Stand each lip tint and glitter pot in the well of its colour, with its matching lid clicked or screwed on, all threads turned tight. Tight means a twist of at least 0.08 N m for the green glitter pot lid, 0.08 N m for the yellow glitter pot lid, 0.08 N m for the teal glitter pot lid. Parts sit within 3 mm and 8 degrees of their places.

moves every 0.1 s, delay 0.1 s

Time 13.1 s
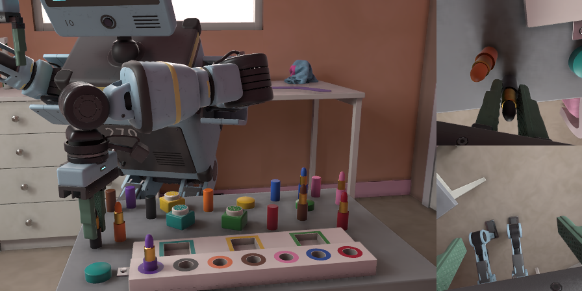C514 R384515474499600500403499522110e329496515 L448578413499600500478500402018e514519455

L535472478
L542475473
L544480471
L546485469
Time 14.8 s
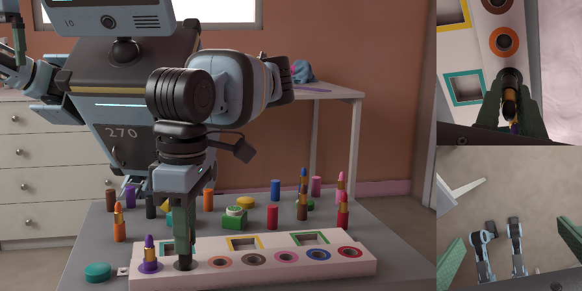C514 R384515475499600500403499522110e329496515 L488575388499600500478500402018e524523456

L500511500e501502500
L500510500e500502499
L500509500e500503499
Le501503500
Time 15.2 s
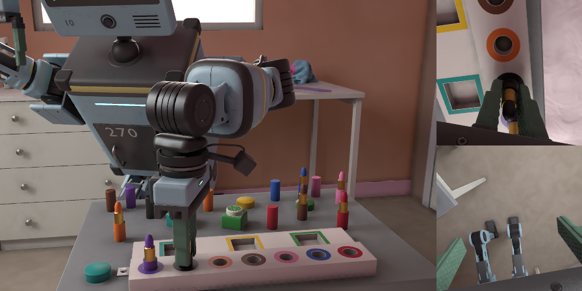C514 R384515475499600500403499522110e329496515 L488579388500600500478500402018e524525456

hold
L500500500
hold
L499500500500500500514
hold
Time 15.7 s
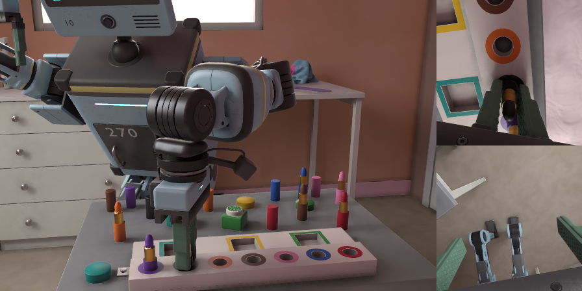C514 R384515475499600500403499522110e329496515 L488579388500600500478500402018e524525456

L500500500
hold
L500499500
L500493500
L500485500
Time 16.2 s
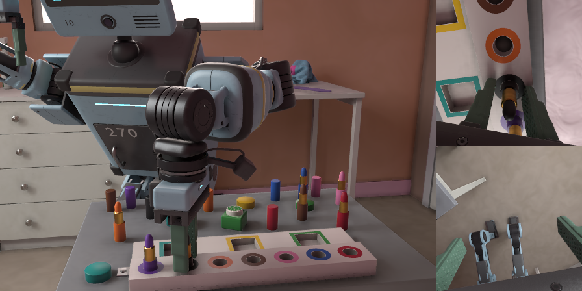C514 R384515475499600500403499522110e329496515 L488579388500600500478500402032e524524456

L500471500
L499461503
L493462518500499500500
L488472534500497500500
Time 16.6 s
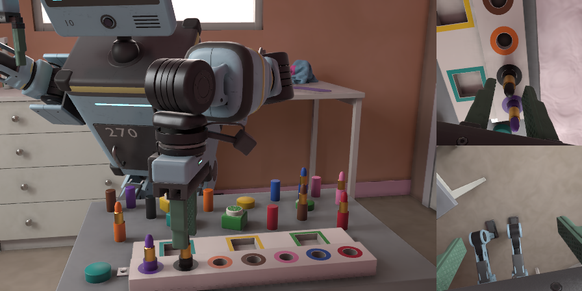C514 R384515474499600500403499522110e329496515 L487566389499600500479500402032e525518458

L484485545500496500500e530483514
L482496552500495500500e529488513
L480504555501495500500
L480508554501495500500
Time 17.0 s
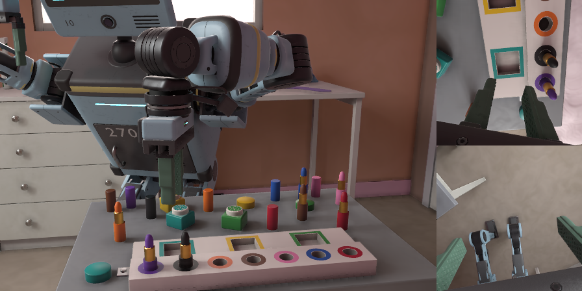C514 R384515475499600500403499522110e329496515 L480561409500600499484499401032e536513463

L480512554501495500500
L480514553501495500500
L481517552501495500500e506500503
L482520548501496501500e501499501
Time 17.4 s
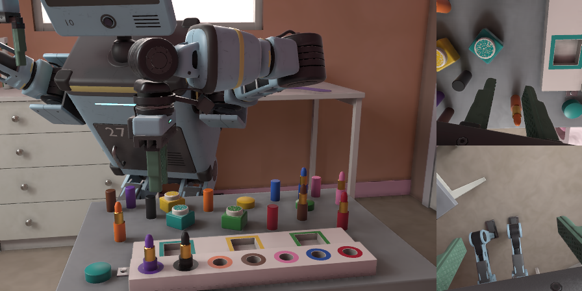C514 R384515475499600500403499522110e329496515 L471565431500600499491499400032e541513465

L487521537501497501500
L492518523
L496512511500499500500
hold
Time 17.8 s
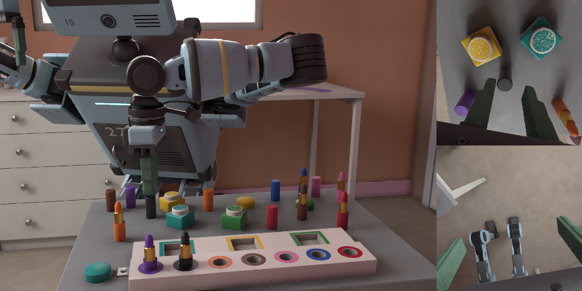C514 R384515475499600500403499522110e329496515 L467573444500600500495500400032e541514465

hold
hold
hold
L500510500
L500520500
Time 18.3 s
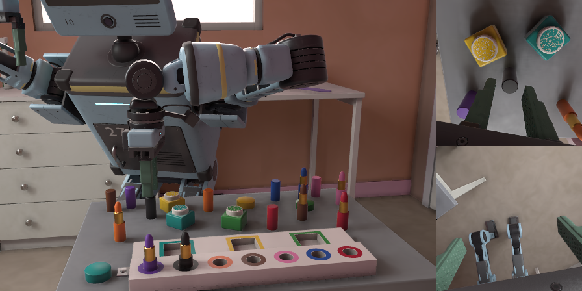C514 R384515475499600500403499522110e329496515 L466574445500600499495499400032e541515464

L500523499
L500519500
L500510500
hold
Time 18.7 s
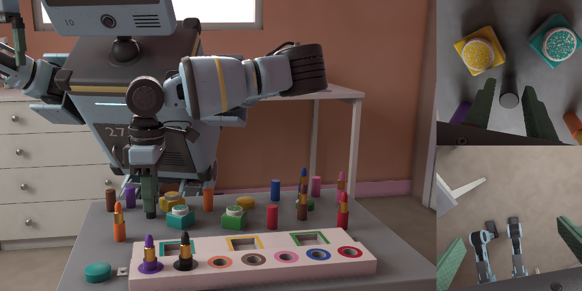C514 R384515474499600500403499522110e329496515 L466583445500600500496500400032e541518463

hold
L500500500500500500468
hold
hold
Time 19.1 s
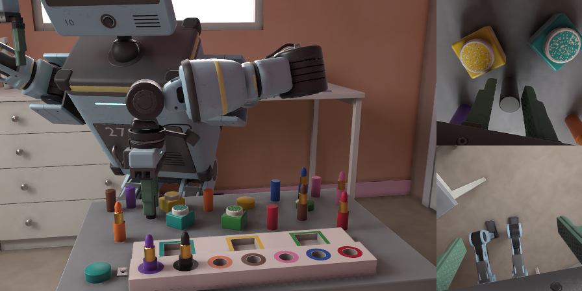C514 R384515475499600500403499522110e329496515 L466583445500600500496500400020e541518463

hold
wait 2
L501491496
L504481489500501500500
L509475475500502500500e502489504
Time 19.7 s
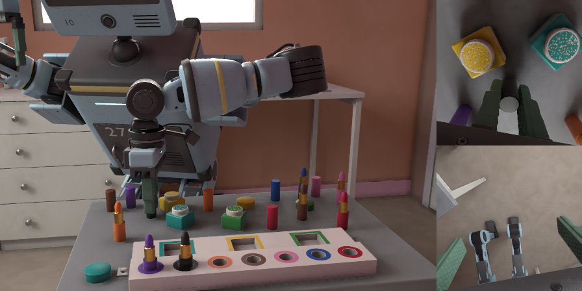C514 R384515475499600500403499522110e329496515 L466580443500600499495499400019e541517464

L514475462500503500500
L517476454500504500500
L518478452500504500500
L518480452500504500500
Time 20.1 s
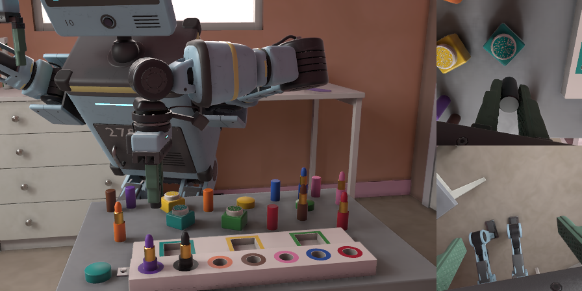C514 R384515475499600500403499522110e329496515 L472571430499600500491500400019e541515464

L518482450500505499500
L519484450499505499500
L519486450499504500500e478498492
L518490453499504500500e474499491
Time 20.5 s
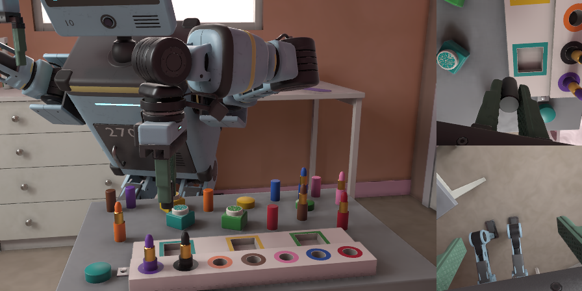C514 R384515475499600500403499522110e329496515 L480563409500600501484501401019e535515462

L516494456499504499500e469501491
L512501465499503499500
L507507478
L504508489499501499500
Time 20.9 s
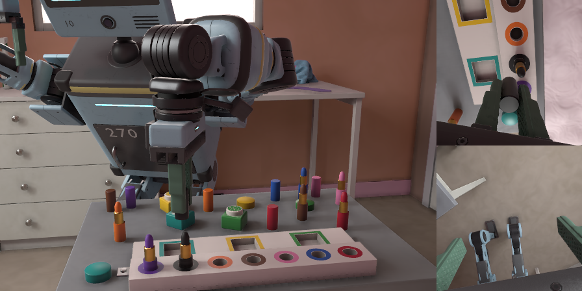C514 R384515474499600500403499522110e329496515 L487561390499600501479500402019e522516458

hold
L500501499
hold
hold
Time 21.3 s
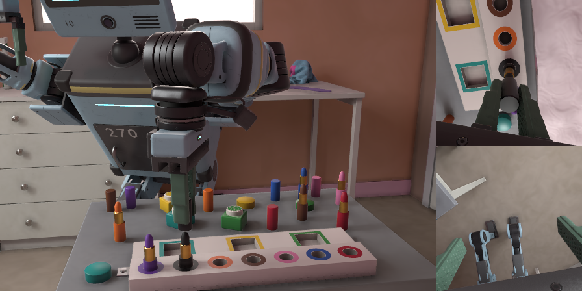C514 R384515475499600500403499522110e329496515 L488562388500600500478500402019e521517457

hold
L499505500
L499510500
L500512500
L501511500500500501500
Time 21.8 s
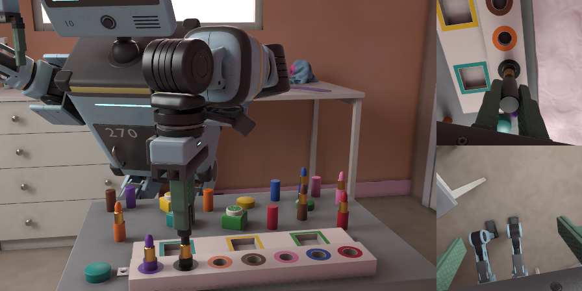C514 R384515475499600500403499522110e329496515 L488566388500600500478500402019e522518457

L500510500
L500509500
L500511500
L500514500
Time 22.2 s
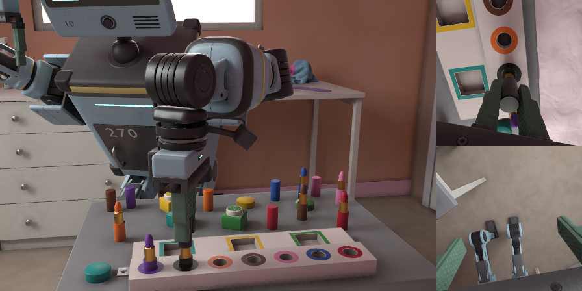C514 R384515475499600500403499522110e329496515 L488570388499600500478500402019e523520457

L500516500
L500515500
L500515500
L500519500
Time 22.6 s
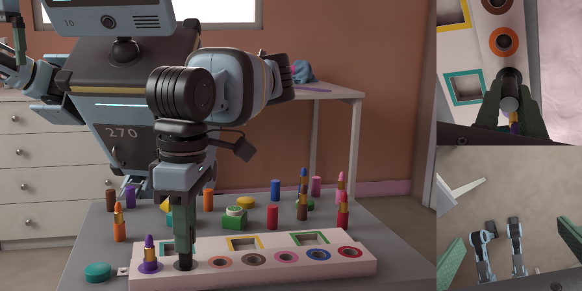C514 R384515475499600500403499522110e329496515 L488573388499600499478499402019e524522457

hold
hold
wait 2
L500513499
L500507499
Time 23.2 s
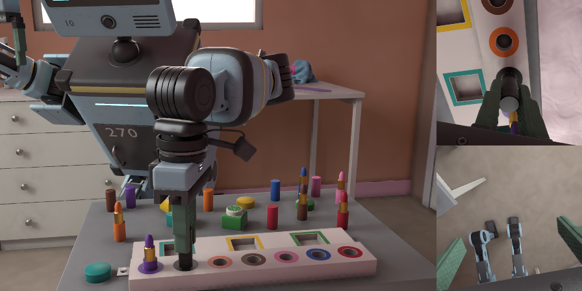C514 R384515475499600500403499522110e329496515 L488573388499600499478499402019e523522456

L500504500
L500501500500500500513
hold
hold
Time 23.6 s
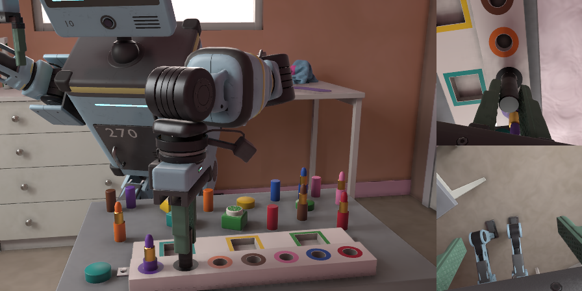C514 R384515475499600500403499522110e329496515 L488573388500600500479500402032e523522457

L500499500
L500498500
L500495500
L500489500
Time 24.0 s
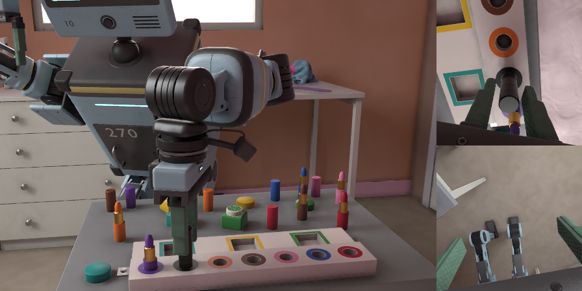C514 R384515475499600500403499522110e329496515 L488572388500600500479500402032e523522457

L498479501
L495472505
L485474516
L474483527
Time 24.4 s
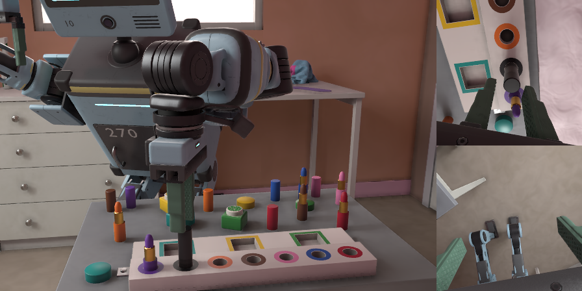C514 R384515475499600500403499522110e329496515 L485562391499600500478500402032e523517458

L468491534
L467497535e505489504
L466503536
L466506536
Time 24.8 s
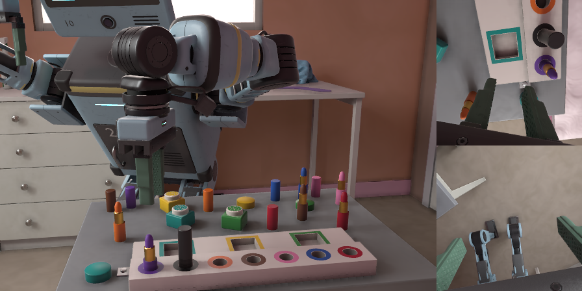C514 R384515475499600500403499522110e329496515 L471560406500600499478499402032e526513460

L467510535
L470511532
L478512524
L485512515
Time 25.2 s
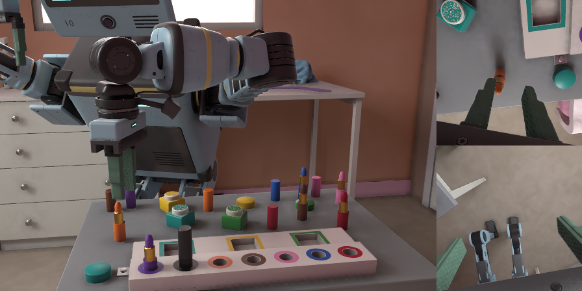C514 R384515475499600500403499522110e329496515 L459564418500600499478499402032e525513459

L493508506
L498503502
hold
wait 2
L500507499
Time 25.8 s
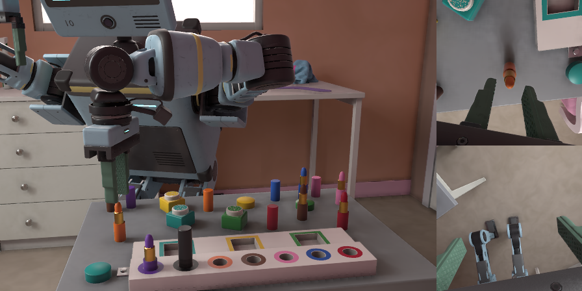C514 R384515475499600500403499522110e329496515 L456567421500600500478500402032e524514459

L500516499
L500525500
L500530500
L500526500
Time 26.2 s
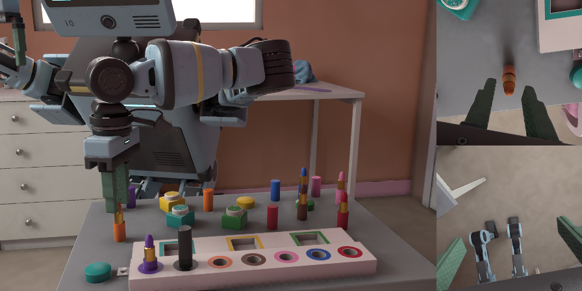C514 R384515475499600500403499522110e329496515 L456575420500600500478500402032e524518458

L500517500e499503499
L500507500e500500500
hold
hold
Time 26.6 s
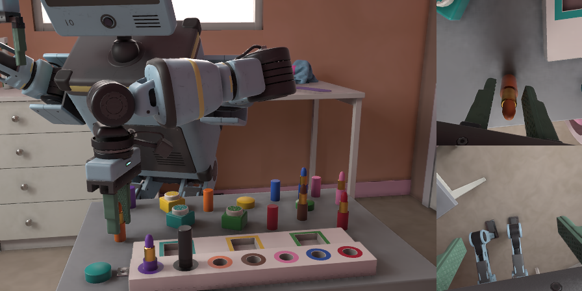C514 R384515475499600500403499522110e329496515 L456581420500600500478500402032e524520457

L500500500500500500468
L500500500
hold
hold
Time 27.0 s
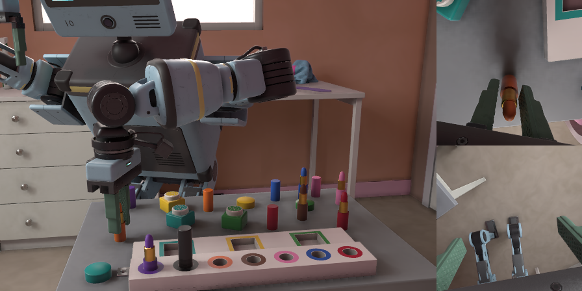C514 R384515475499600500403499522110e329496515 L456581420500600500479500402019e524520457

hold
hold
L502490499
L505479496
L516470488
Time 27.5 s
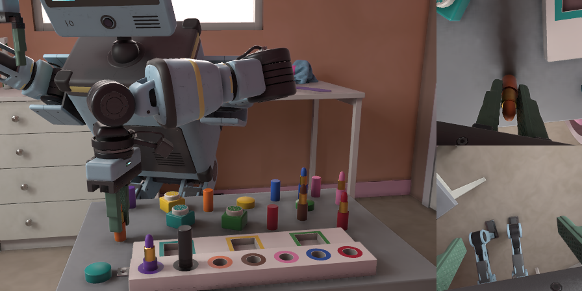C514 R384515474499600500403499522110e329496515 L456579420500600500478500402018e524519457

L528467480
L537471474
L541477471
L543483470e510495504
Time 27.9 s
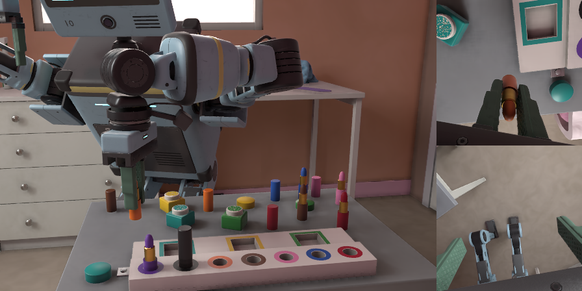C514 R384515475499600500403499522110e329496515 L469565411499600500478500402018e530515460

L544487468
L545494468
L544503469
L540514471
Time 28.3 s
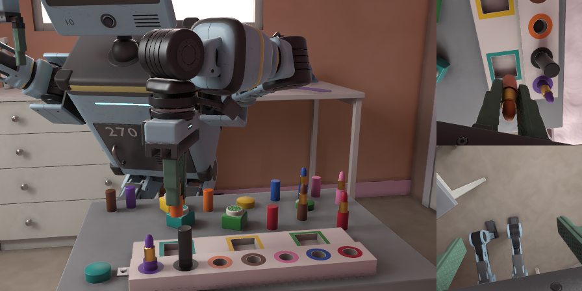C514 R384515475499600500403499522110e329496515 L486561400499600500478500402018e532515461

L532525476
L519528485
L507523495
L501513499
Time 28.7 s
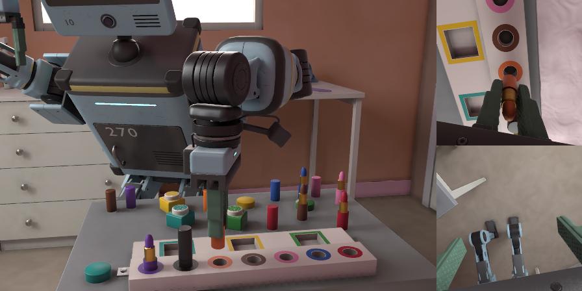C514 R384515474499600500403499522110e329496515 L500570390499600500478500402018e532520459

L500504500500500500500
L499500500
hold
hold
hold
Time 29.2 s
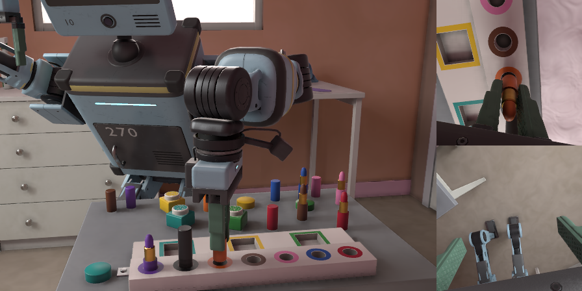C514 R384515475499600500403499522110e329496515 L500573389500600500478500402018e533522459

L500504500
L500508501
L500511501
L500511500
L500510500
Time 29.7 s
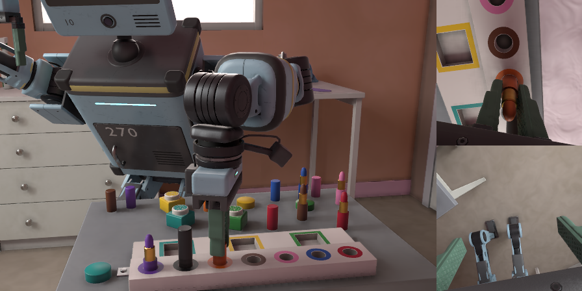C514 R384515475499600500403499522110e329496515 L500577390500600500478500402018e533524459

L500508500
L500505500
hold
hold
